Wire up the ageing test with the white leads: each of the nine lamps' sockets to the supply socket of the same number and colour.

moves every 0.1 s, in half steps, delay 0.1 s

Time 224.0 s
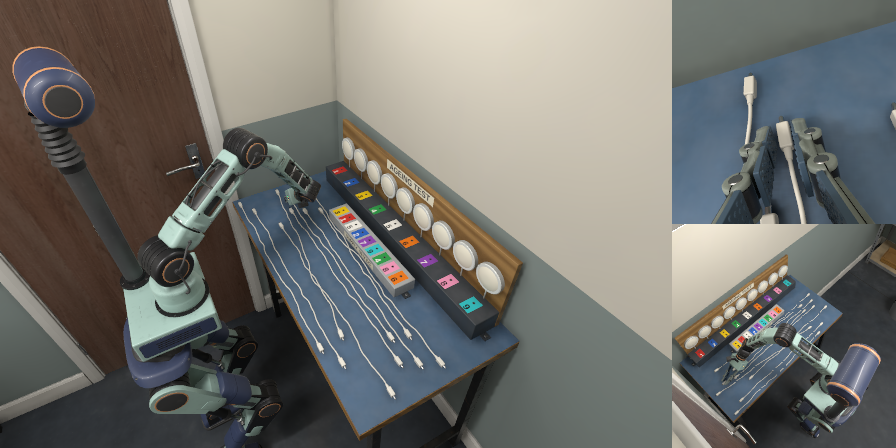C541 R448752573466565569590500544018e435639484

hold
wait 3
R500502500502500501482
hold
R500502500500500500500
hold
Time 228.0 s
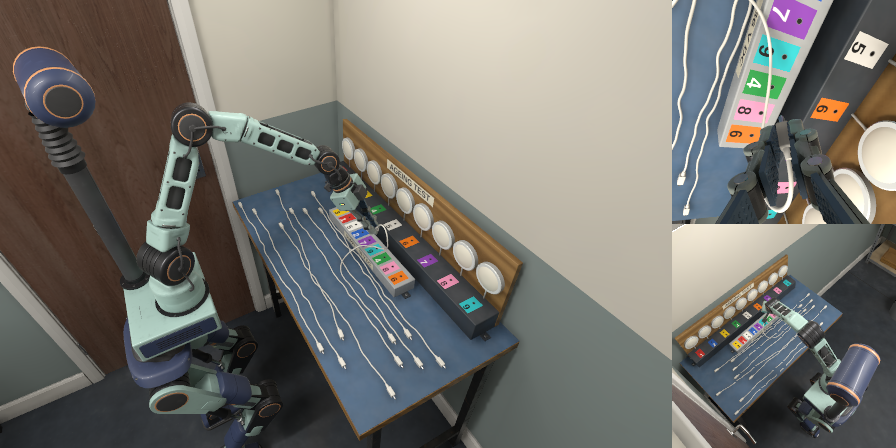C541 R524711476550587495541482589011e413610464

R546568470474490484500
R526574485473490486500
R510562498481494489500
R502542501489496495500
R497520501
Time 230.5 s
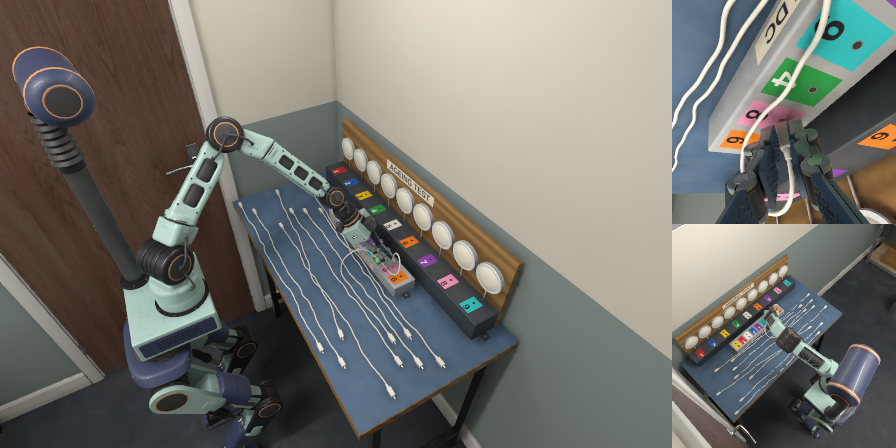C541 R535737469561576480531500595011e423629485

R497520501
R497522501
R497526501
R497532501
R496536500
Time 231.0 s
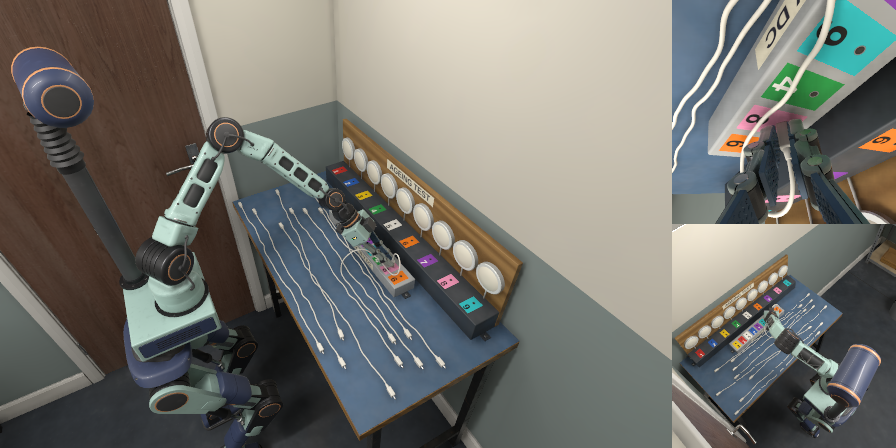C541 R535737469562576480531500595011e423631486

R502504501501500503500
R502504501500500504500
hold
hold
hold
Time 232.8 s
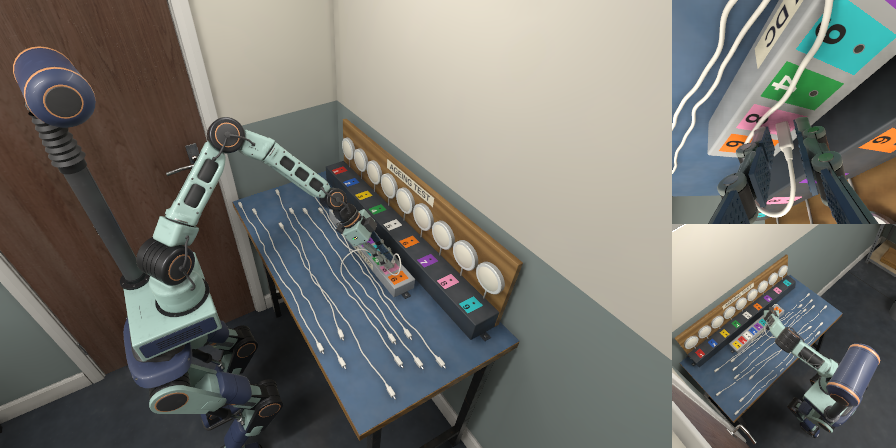C541 R535737469561577480532499595024e424630485

R497496501
R490488502
R483480504497498503500
R480472507492490508500
R477466508487484514500
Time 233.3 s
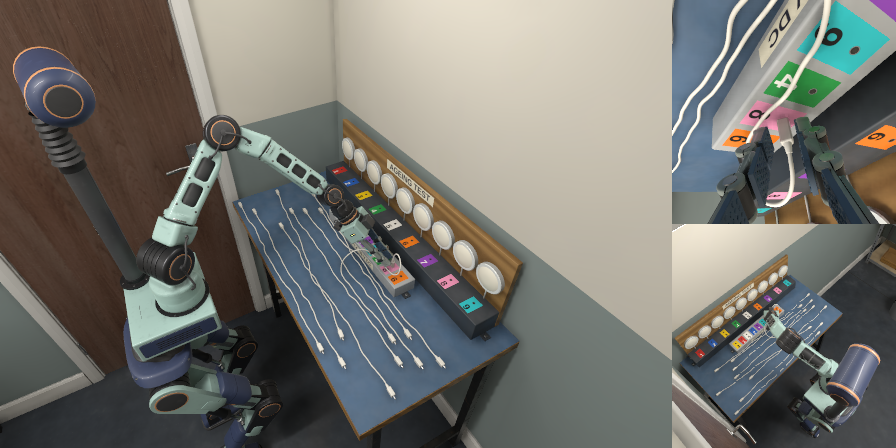C541 R533735469561577480531501595024e421628485

R473464506481478518500
R473464506479476519500
R472466505481474520500
R471468503481474520500
R472468499481474520500
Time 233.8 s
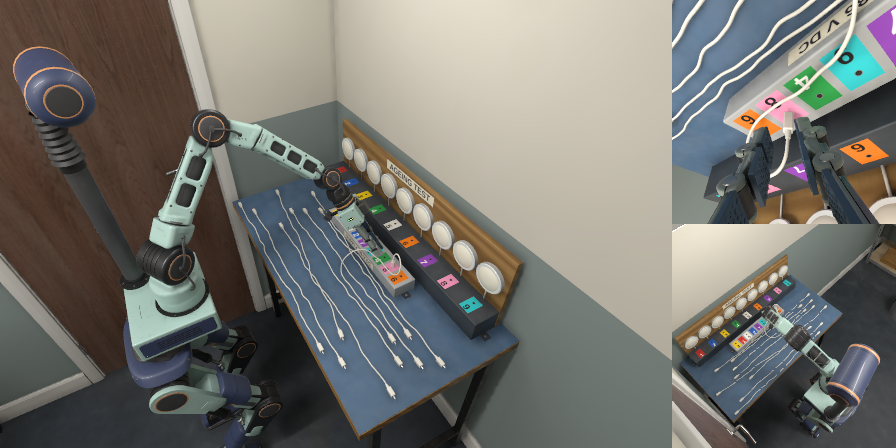C541 R525725471551583478507521598024e418619476

R468472497478474521500
R466476492478474521500
R466478488478474521500
R468482484480474522500
R467486479480476522500
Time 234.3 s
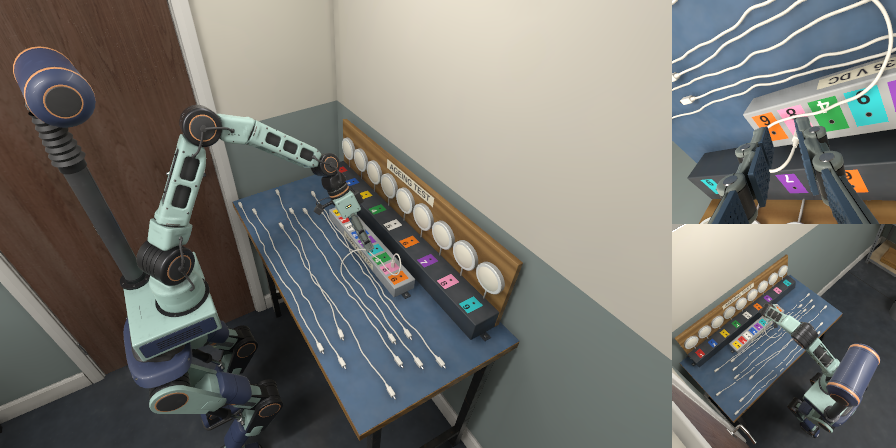C541 R516718469541587473478539589024e415613469

R466490477481476520500
R466494477479474519500
R468498473478474521500
R468500473480474522500
R469500471481474520500
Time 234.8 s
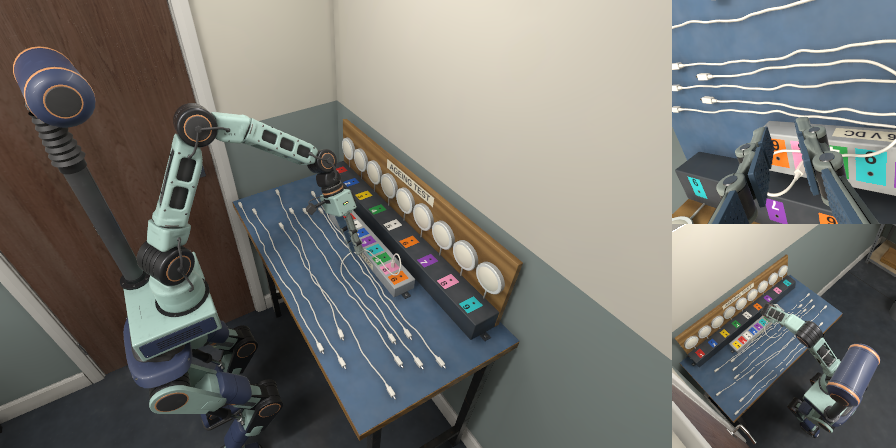C541 R507716463531588464449547572024e414611465

R469502471479474519500
R471506472478476521500
R470508474478476521500
R469510471480474522500
R469510471480474522500
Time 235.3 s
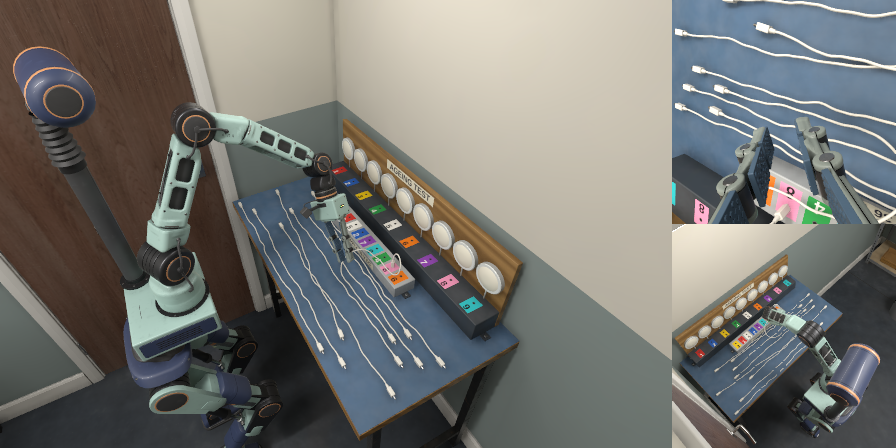C541 R500717456525586455427547550024e413610463

R471512470479476519500
R473514471479474519500
R475516472481474520500
R476520470480476522500
R479524469478474521500
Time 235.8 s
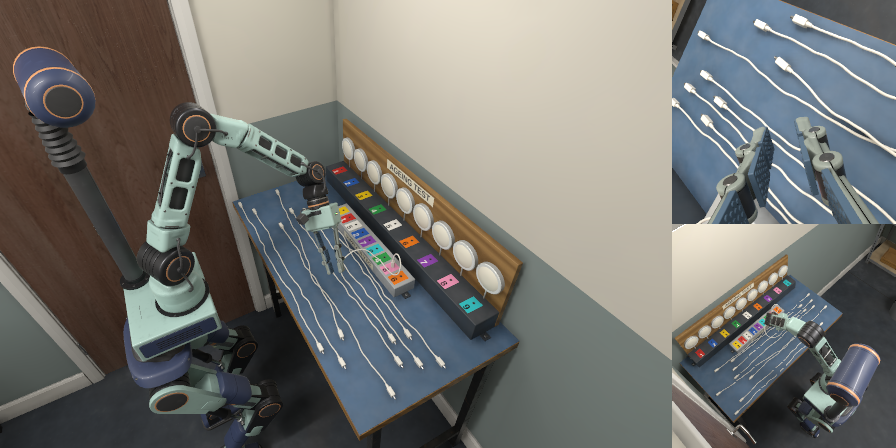C541 R492721448521581445410538522024e413610463

R483526469479474519500
R487526468479474519500
R494528469481474520500
R497530466480474522500
R501528468478474521500
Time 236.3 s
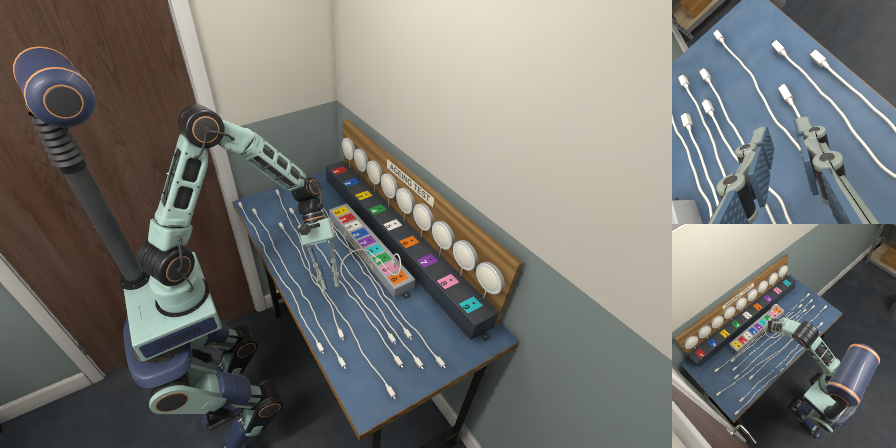C541 R488729439521572434402519489024e416613467

R503526473479476519500
R504522480482478516500
R504516485488484512500
R502508490495492507500
hold
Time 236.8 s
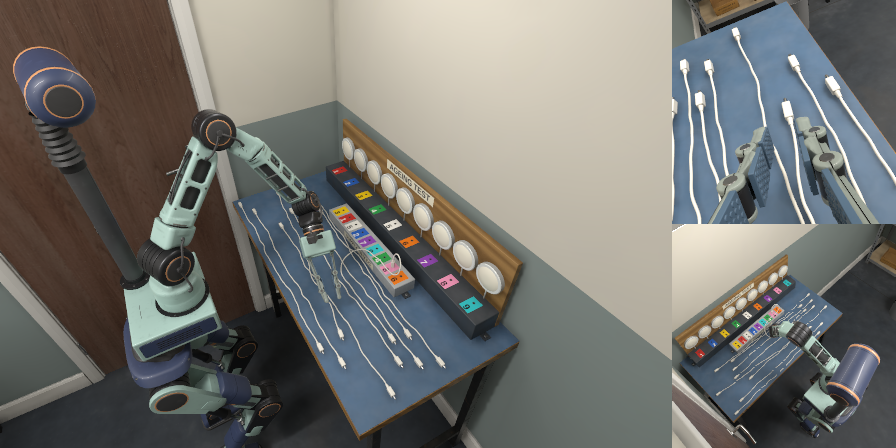C541 R488734433524564427405501470024e421618473

R498500499500498500500
hold
hold
R505516483500500500494
R511530464
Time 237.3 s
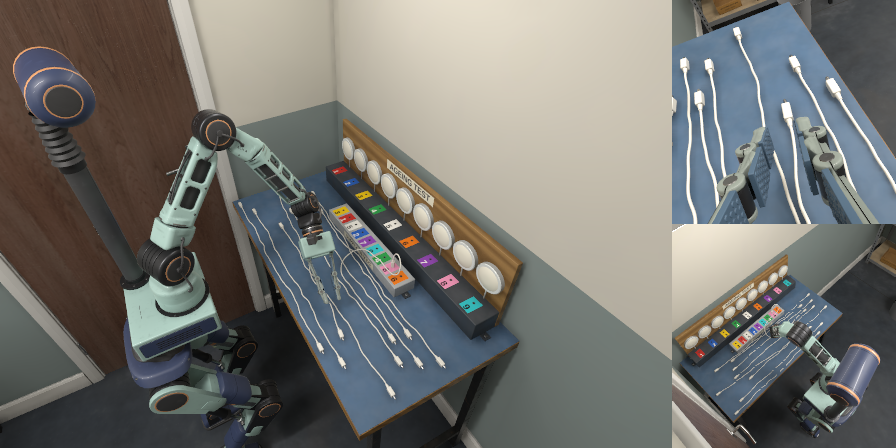C541 R488735432525564427405500468024e421618473

R513538455
R512536457
R511536459
R512532462
R508520475
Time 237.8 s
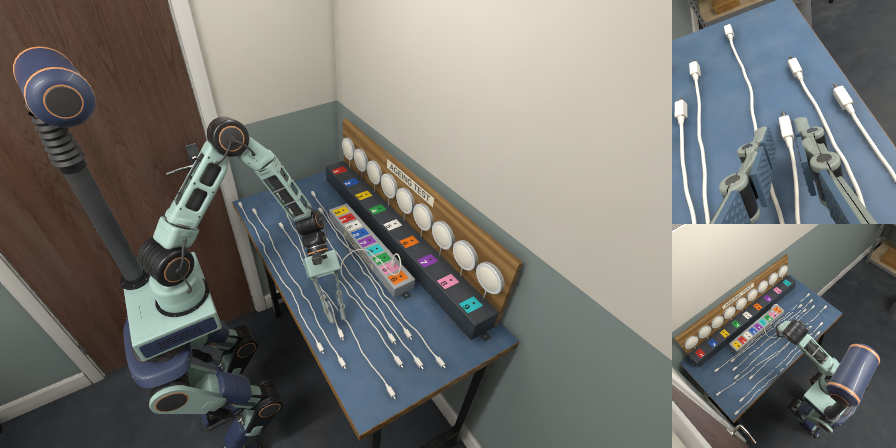C541 R491745420524564427405500468018e428624475

R503506493
hold
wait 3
R501502498
R502506496
R502510494
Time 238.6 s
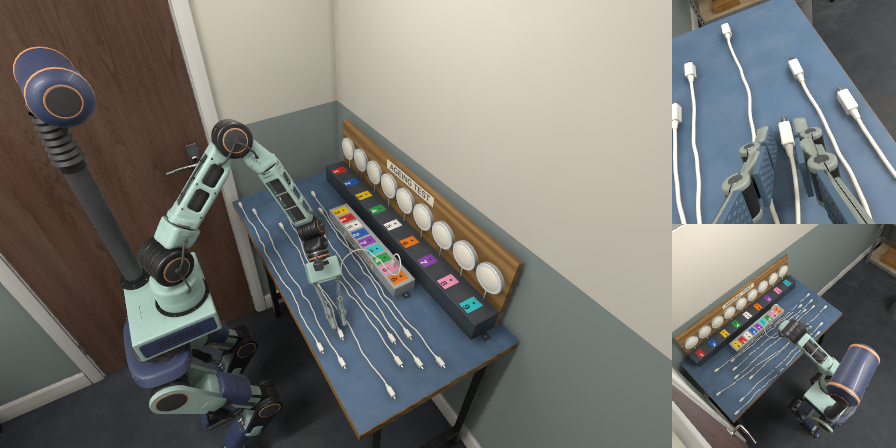C541 R492746418525564427405500468018e431626475

R502510494
R502510494
R502510494
R502510494
R502510494
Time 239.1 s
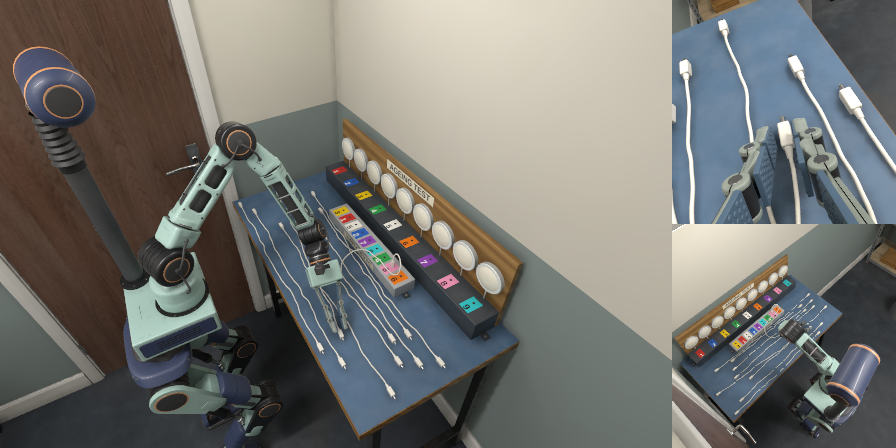C541 R493749417524564427405500468018e432629476

R502510494
R504510495
R502510494
R500500500
hold
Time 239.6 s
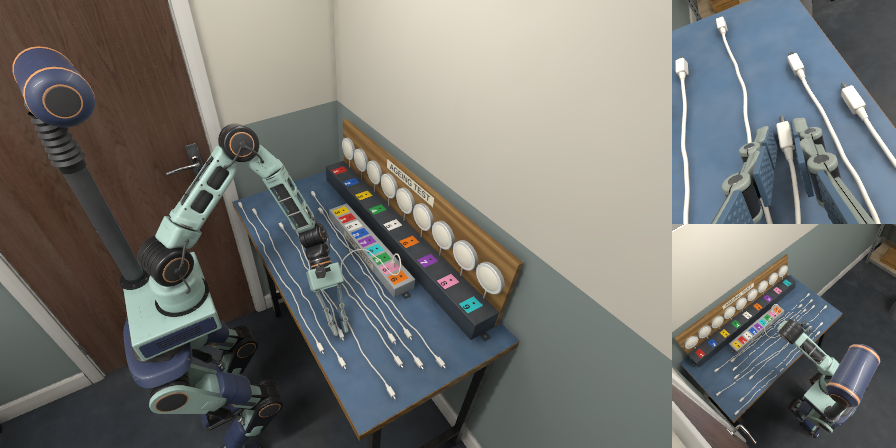C541 R493751416525564427405500468018e434630477

hold
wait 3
R500502500
R500502500500500500482
hold
hold
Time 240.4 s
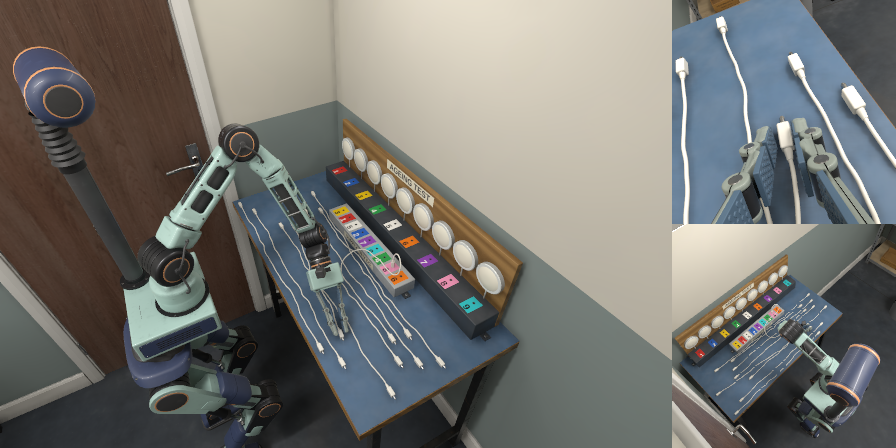C541 R493751416525564427405500468017e434630477

hold
hold
hold
R502476505511502496500
R501446513521504492500
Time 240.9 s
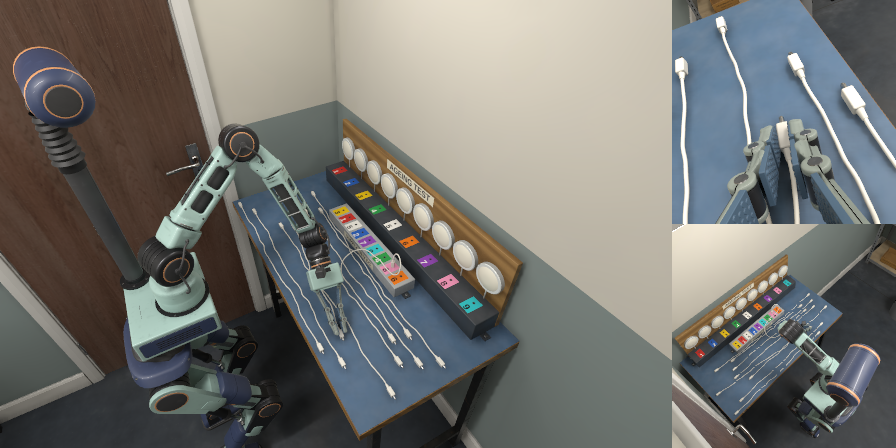C541 R493751416525564427405500468011e434630477

R497422533530508491500
R496412555533508490500
R496414570534508491500
R495424578534508491500
R495434583534508493500
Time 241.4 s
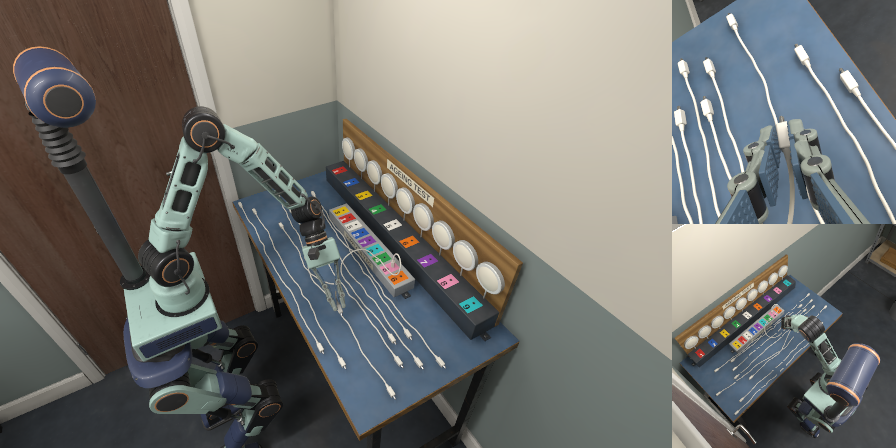C541 R493732427528579445404517476011e418609458

R494440589535506495500
R494448591535504495500
R494456595535504495500
R493464597534506497500
R493468597533504499500
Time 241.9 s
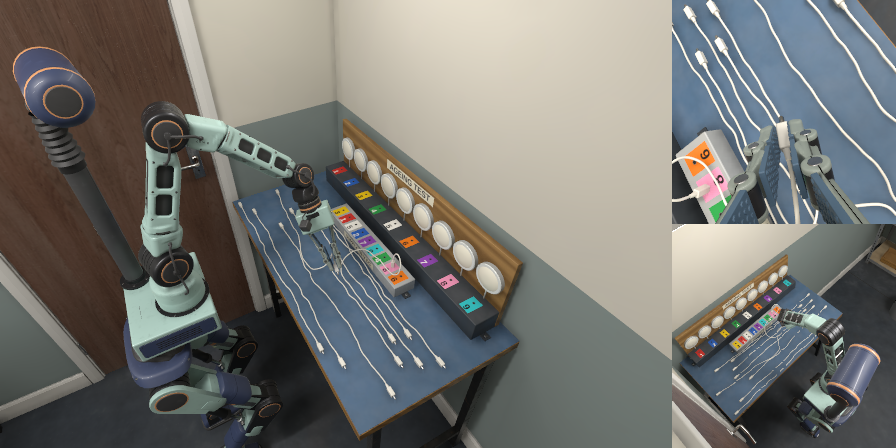C541 R491716451531591471405529488011e404601445

R493474597533504499500
R493478597533504499500
R494484600532504501500
R497486599532504501500
R499492600532504503500
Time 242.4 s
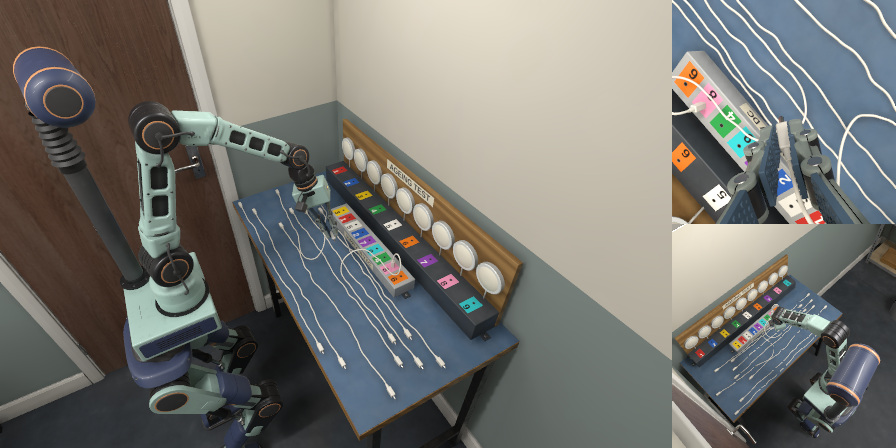C541 R490709477531595498405531502011e400600443

R499496600532504503500
R500500600531504505500
R503502599531504505500
R509506600531504505500
R514510600532504507500
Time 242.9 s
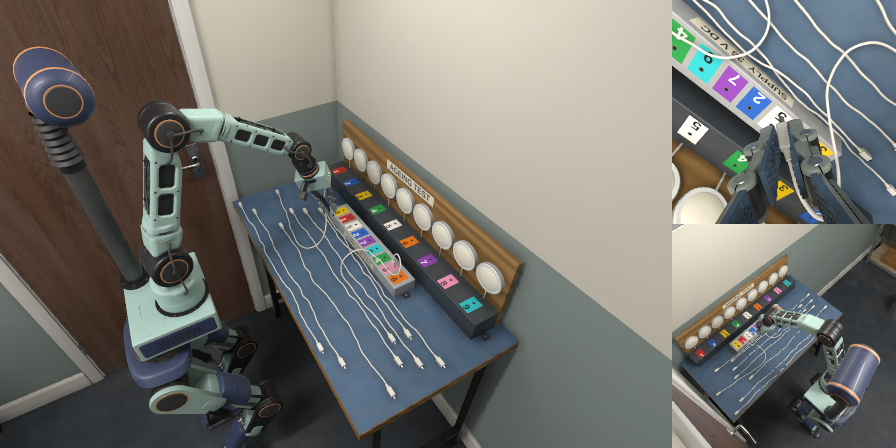C541 R490708505529593523405527514011e405602447

R517518597531504509500
R523528593529506508500
R528542586529506508500
R530556576528506510500e576542520
R528570551528508512500
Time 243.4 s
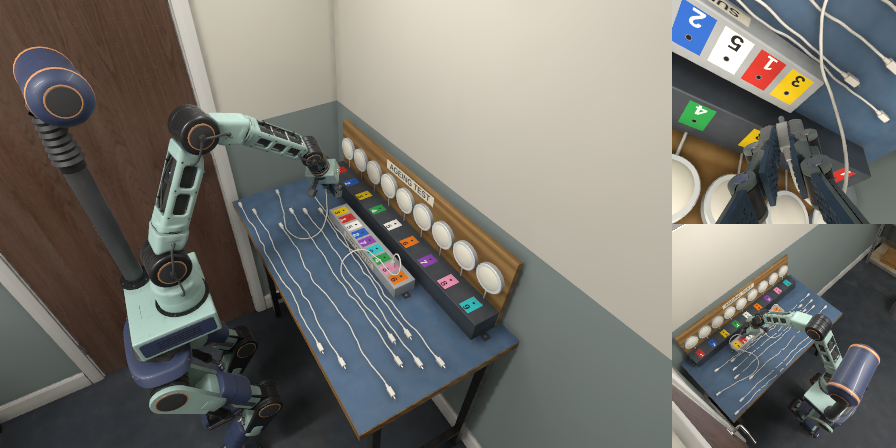C541 R496714530524585546404515524011e419608453

R520574528526508511500
R514558508520508509500
R507538499513504506500
R501520498
R498510499
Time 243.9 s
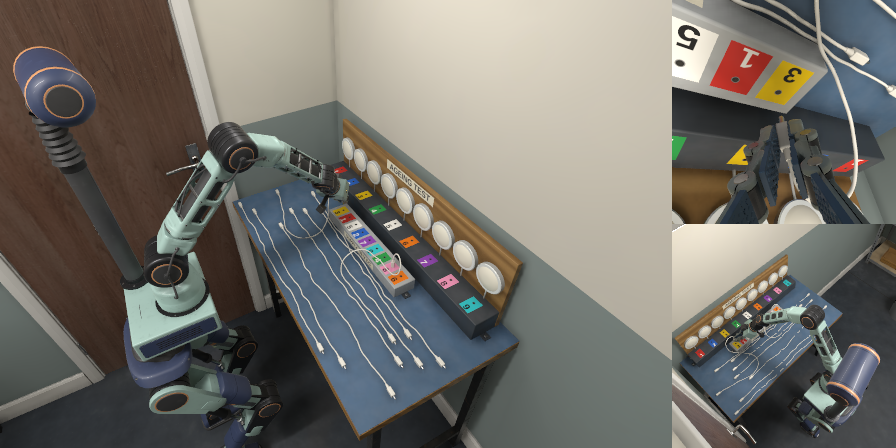C541 R501729538521577560405501532011e438619449

hold
hold
hold
hold
R500506500
R500510500
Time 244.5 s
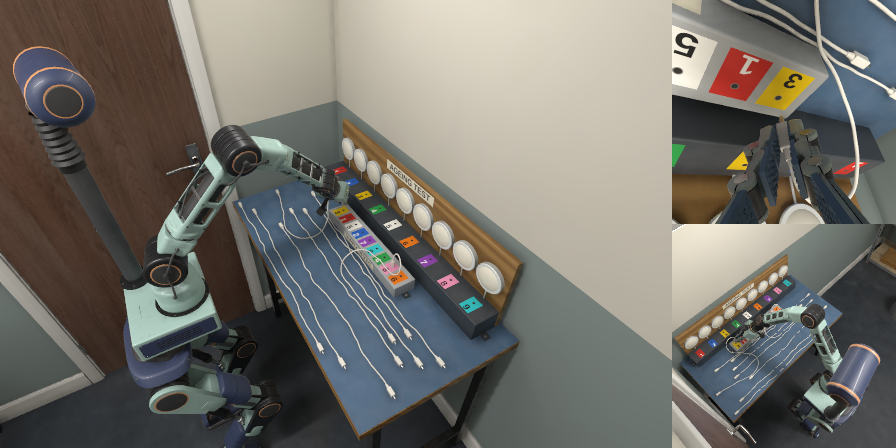C541 R500731538521577560405501531011e439620449

R500512500
R498512499
R498512499
R501510498
R501510498
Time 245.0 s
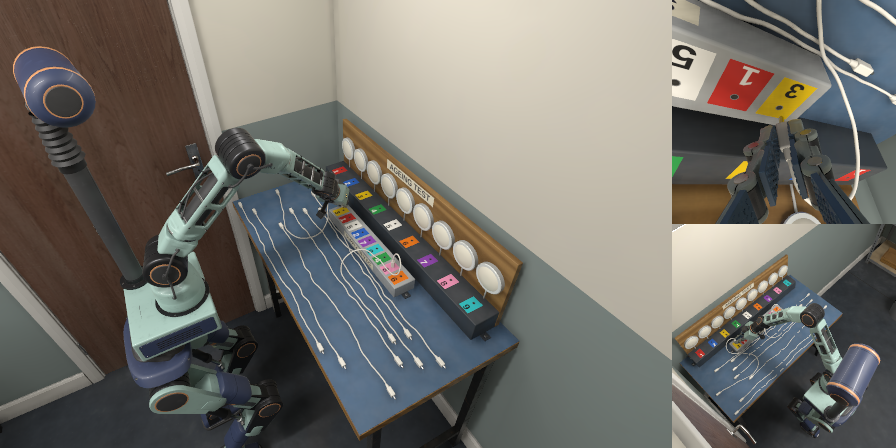C541 R500734538520577560405501531011e441621448

R500512500
R500512500
R500510500
R500510500
R500510500
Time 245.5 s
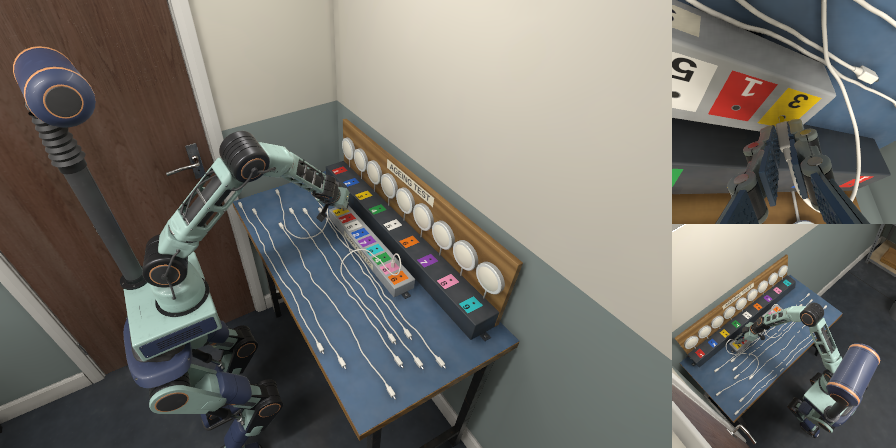C541 R500737538520577560405501531011e443623447

R500512500
R501516498
R499520497499502502500
R500522496
R500524496
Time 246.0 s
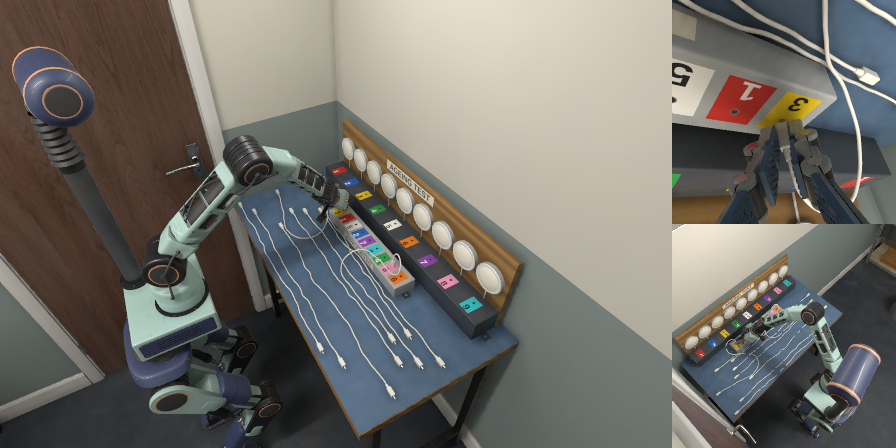C541 R500738538521576562405501532011e446625446

R500526496
R501528494
R501528494
R501534494
R499538493
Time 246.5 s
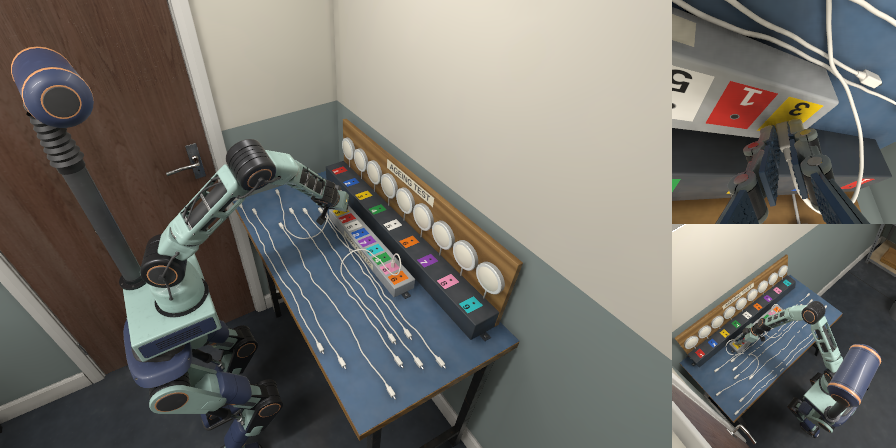C541 R500739538522575562405501532011e448627444

R502504501497500501500
R503504499497500503500
hold
hold
hold
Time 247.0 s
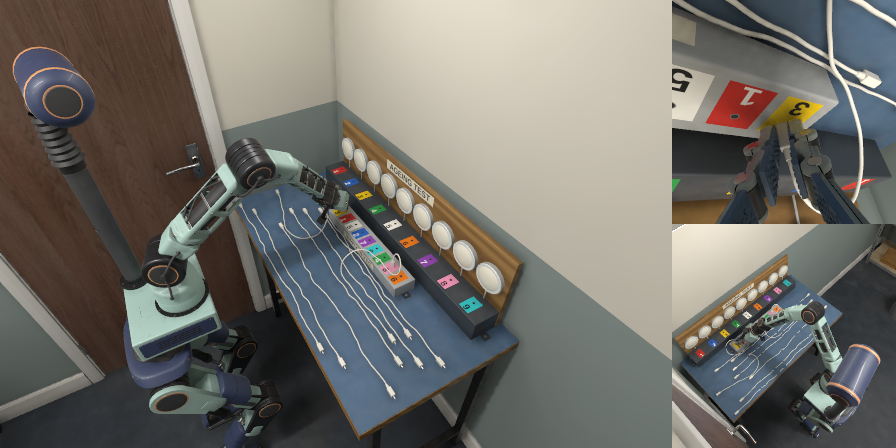C541 R500739538521576562405501531011e447626444

hold
R500502496496502500500
R500500496
R500498496497500501500
hold
hold
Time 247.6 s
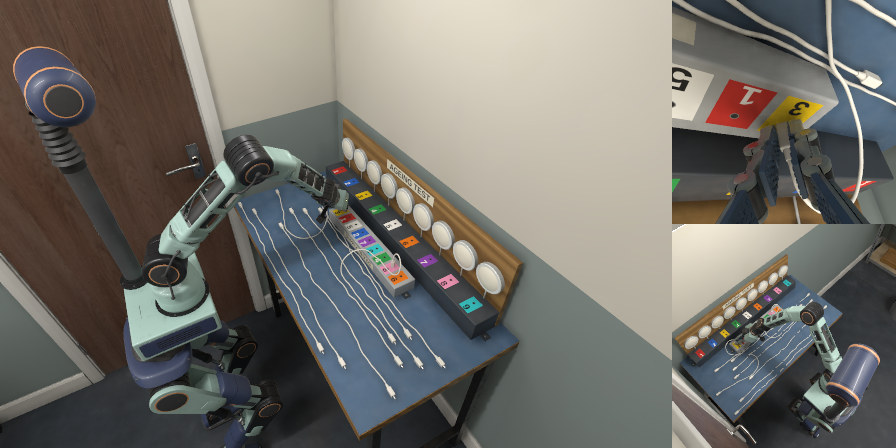C541 R500739538521577561405501532011e446625446

R500498500500500500500
hold
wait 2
R500500500
hold
hold
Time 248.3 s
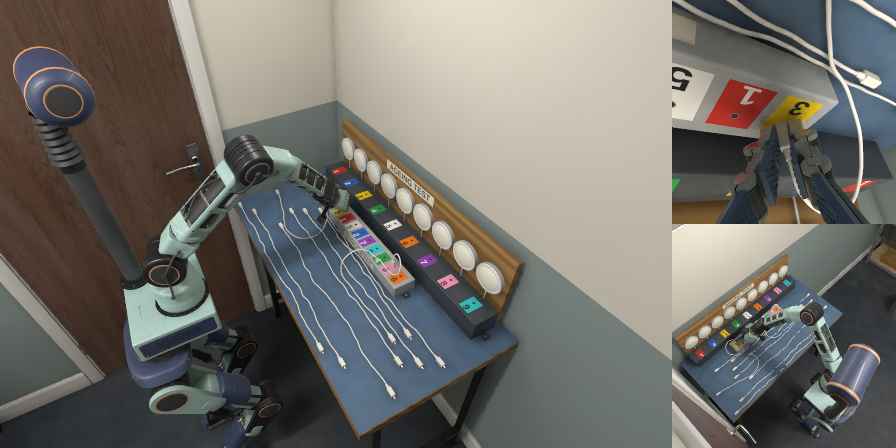C541 R500739538521577561405500532011e446625447

hold
R500500500500500500513
hold
hold
hold
hold
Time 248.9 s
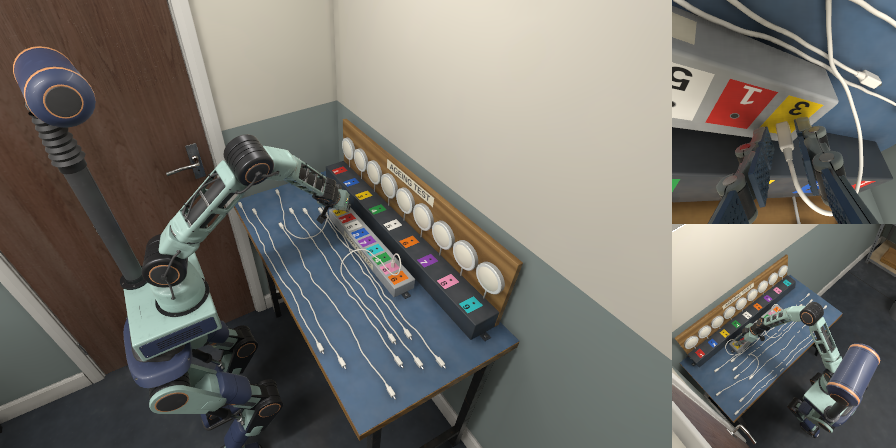C541 R500739538521577561405500532024e446625447

R498494495
R496486485
R493474475498504506500
R491466470499512513500
R486460472498518519500
R485460470498524525500
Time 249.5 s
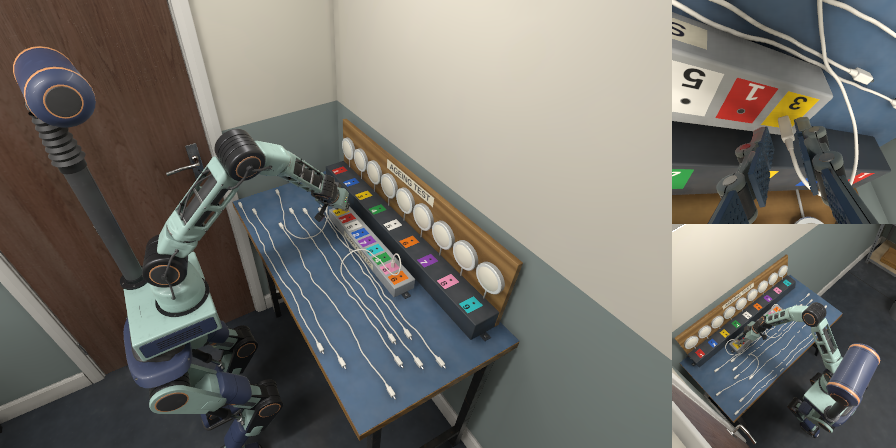C541 R499735534520578560406498534024e440620446

R479462473496526529500
R474466474496526529500
R468468478496524529500
R462472482496524529500
R458478486496526529500
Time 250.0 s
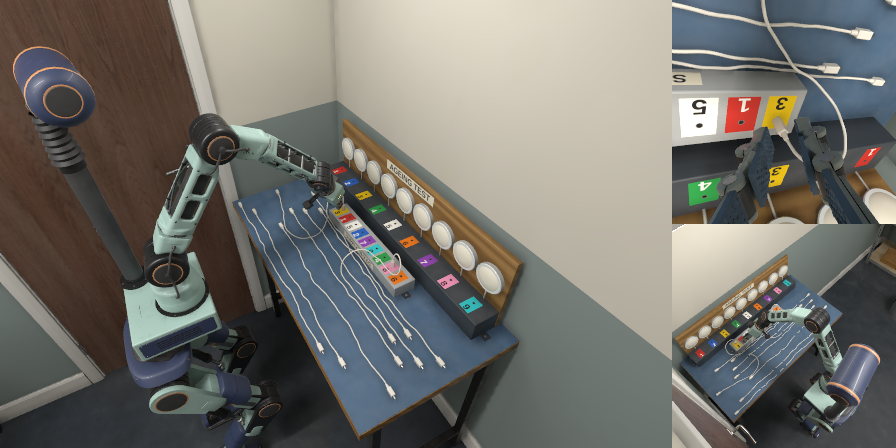C541 R492724527513583555421475556024e427611449

R456482492496526529500
R451486497498526530500
R451492498498526530500
R452494499497526527500
R449496502497526527500
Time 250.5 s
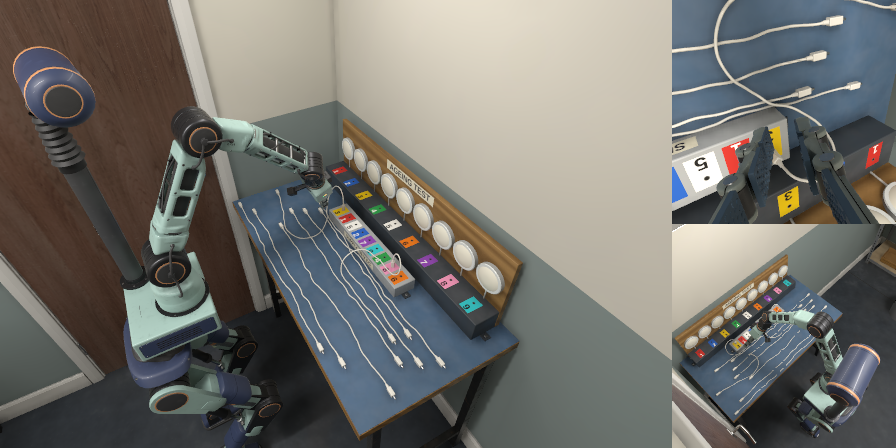C541 R480719525503586551447458573024e419607450

R448498504498524530500
R451498503498526530500
R451502503496526529500
R448502504496526529500
R449504506499524528500
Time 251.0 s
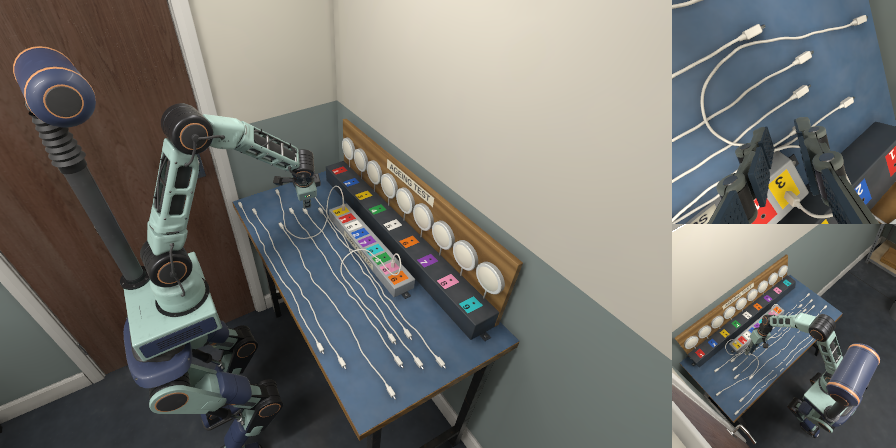C541 R466718525493586550479450584024e414605450

R450506505499526528500
R450506505498526530500
R450508505498526530500
R449510506499526528500
R450510505497524527500
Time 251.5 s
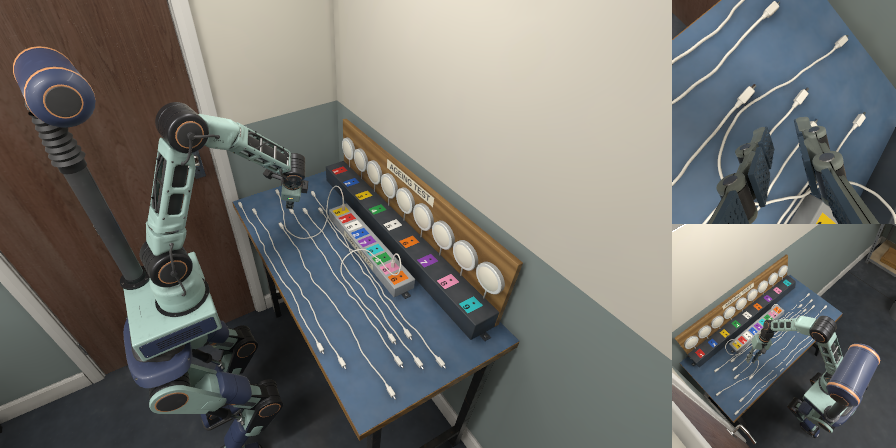C541 R454720527484584552510449585024e412605450

R452512505496524529500
R454514506498526530500
R453516508499526528500
R453516508499526528500
R455520509499524528500
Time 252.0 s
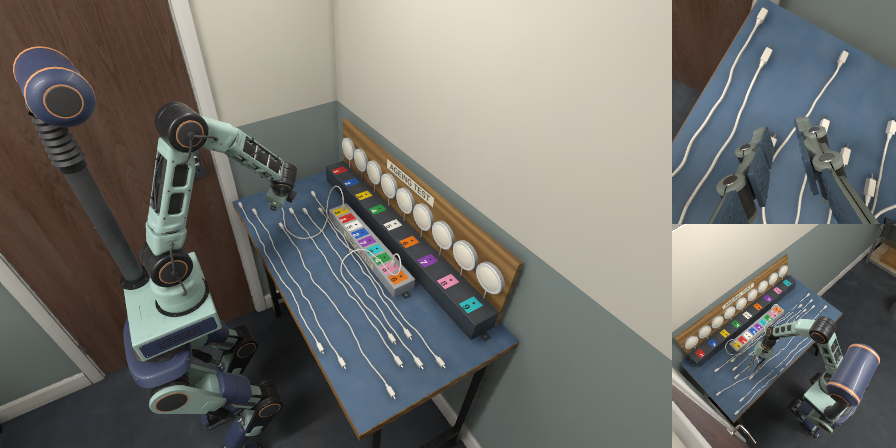C541 R439724529475579556546459578024e411605451

R456522511499524528500
R457524514496526529500
R460526518496526529500
R463530521499526528500
R466532524499526528500
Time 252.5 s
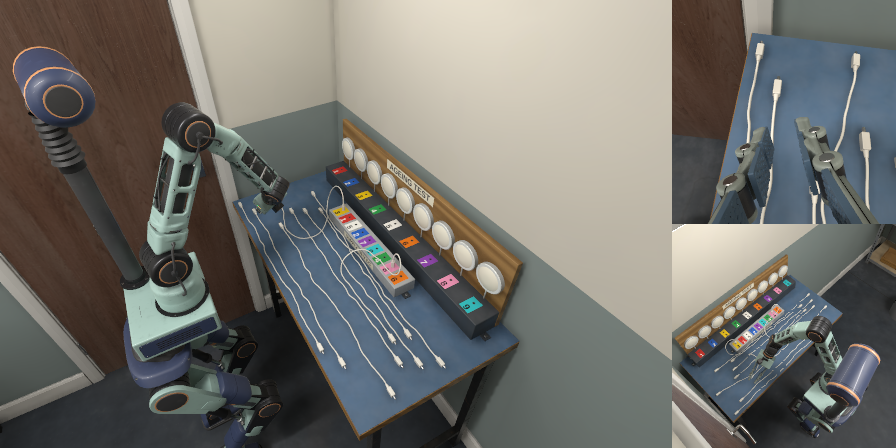C541 R428730533469572562573476564024e415607454

R472530525499526528500
R479528524499526528500
R485522520499522523500
R492514514498514514500
R496508509499506506500
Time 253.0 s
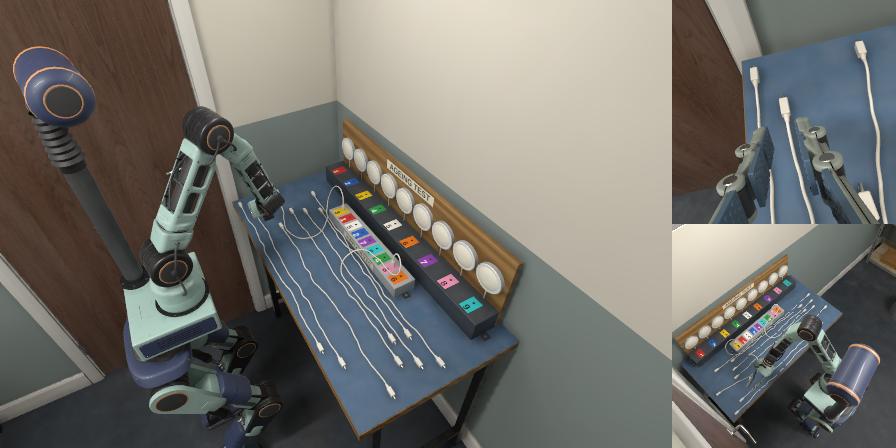C541 R421737538467565568588496547024e422613461

hold
hold
R498502504500500500494
R488518523e502514525
R478534545
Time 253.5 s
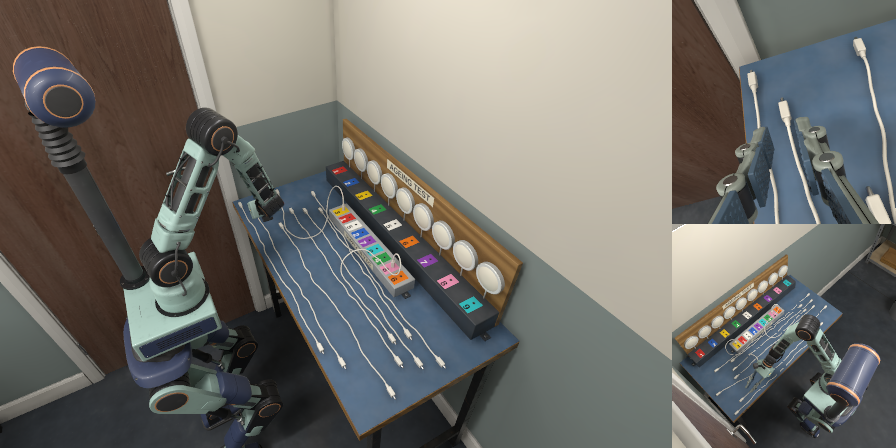C541 R420739540467564569590500543024e424614462

R472544555
R473542554
R481536540
R488528523
R495520511
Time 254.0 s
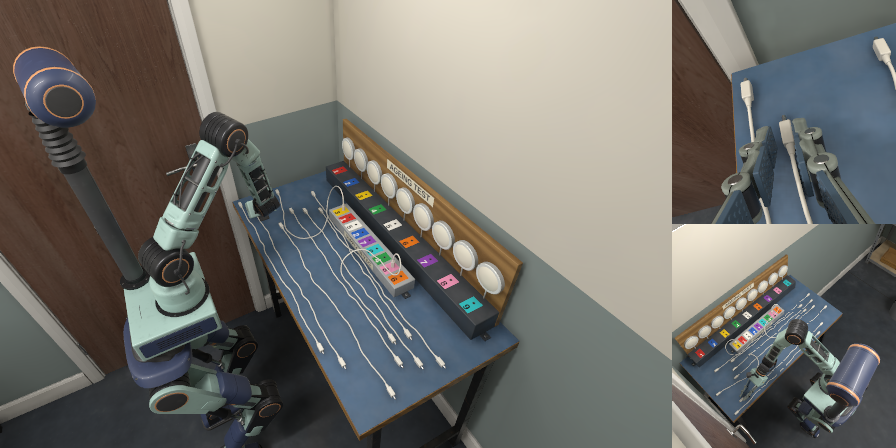C541 R414748552467564569590500543018e427623474

R498514506
R498508504
hold
hold
R499504502500500500482
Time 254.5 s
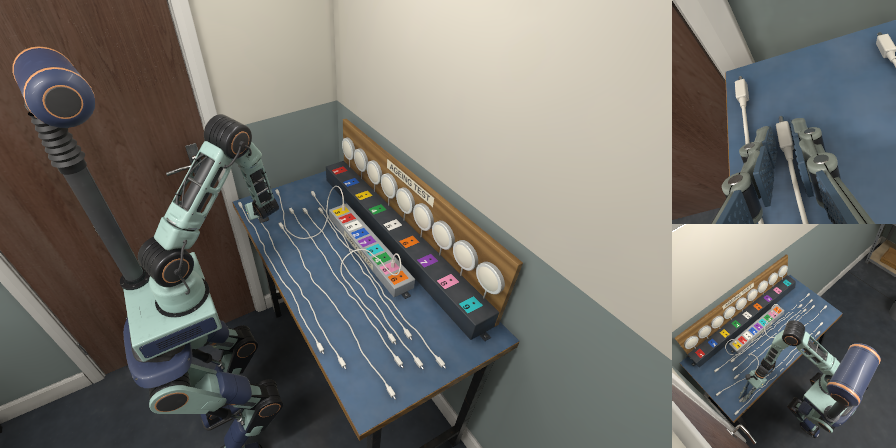C541 R413752555467564570590500543018e428625476

hold
hold
hold
hold
hold
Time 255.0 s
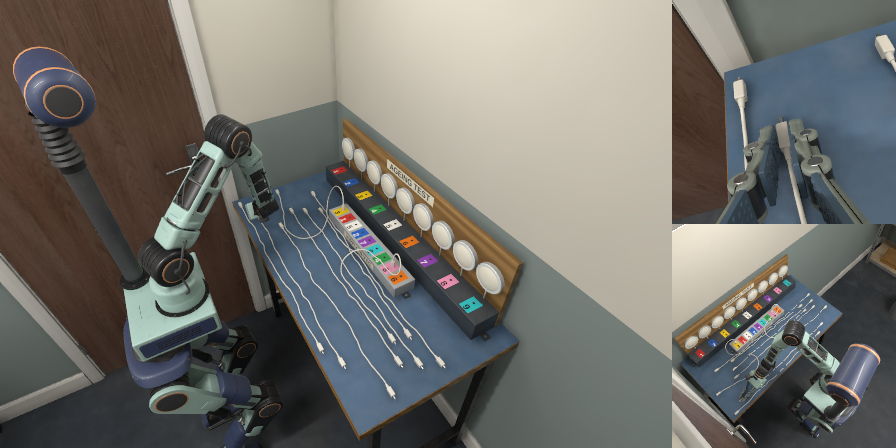C541 R414752555468564570590499543011e428626477

R496504498
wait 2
R500480496498496490500
R507454490498494480500
R526430476498492469500
R542422464498492464500
R552422455496492463500
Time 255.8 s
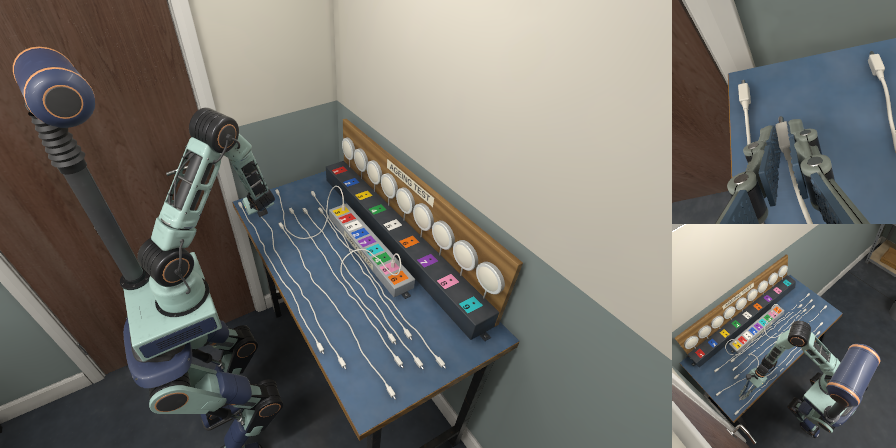C541 R416744552474569568588488546011e420616470

R557430448495494465500
R564438447495496467500
R568444444492496468500
R568450442490496467500
R569456440489498469500
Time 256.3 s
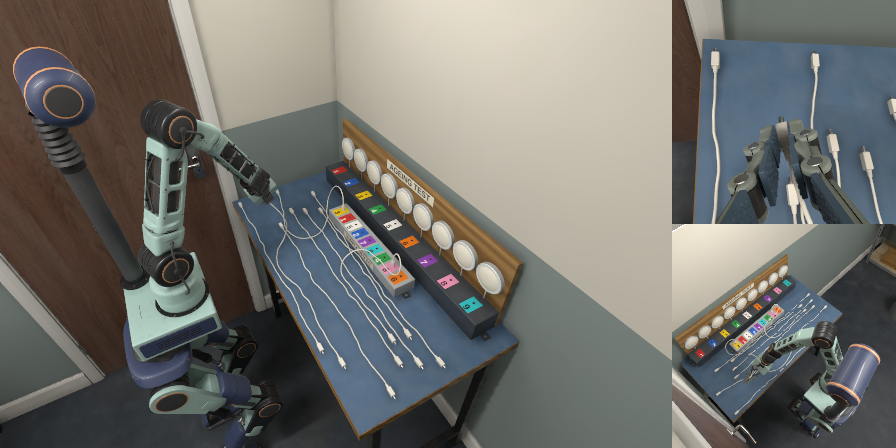C541 R432725539494577564577463552011e403602451

R569462440488500471500
R571466441487500470500
R572470439486500472500
R574474438485500474500
R576480439482500475500
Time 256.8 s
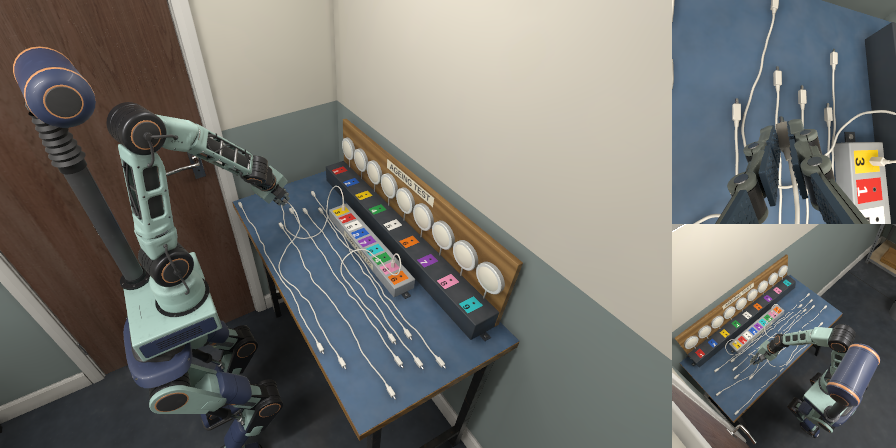C541 R450714522515582555564449557011e392598438

R575484441482500475500
R575486441482502477500
R578488440479502478500
R577492442478502480500
R579496443478500480500
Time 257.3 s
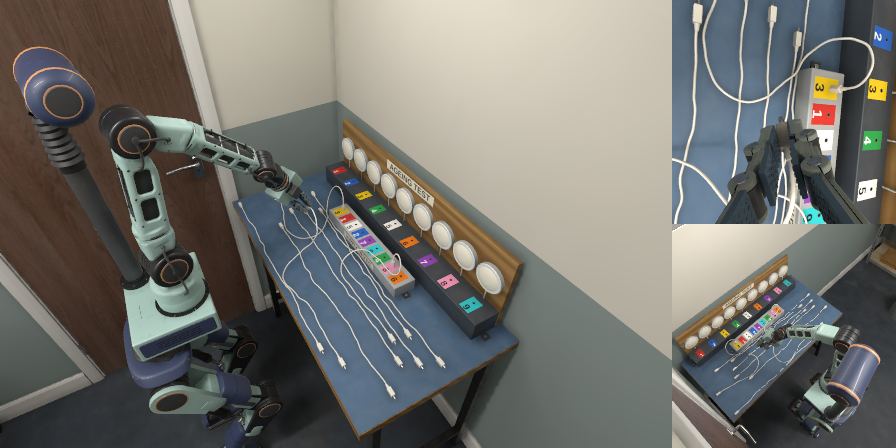C541 R471709505534585541553447566011e390598435

R581498443477500482500
R583498444475500483500
R583502449474500484500
R586506452474500484500
R586512457473498486500
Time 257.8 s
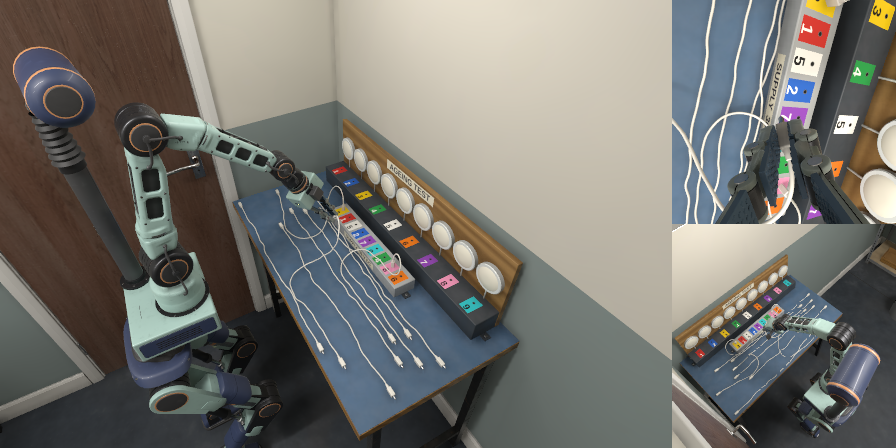C541 R492708490547585523545455577011e397599439

R589514460471498486500
R590522467471498487500
R588530473470496489500
R587546481467494490500
R577560487466494492500
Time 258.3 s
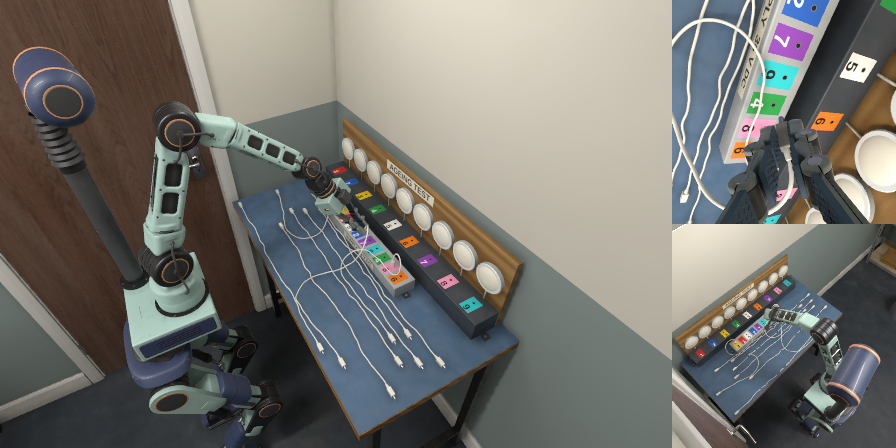C541 R516713480555583501539472588011e411605452

R555568498466492494500
R533570503467492495500
R515556506476494496500
R504542506486496498500
R498520504494496499500
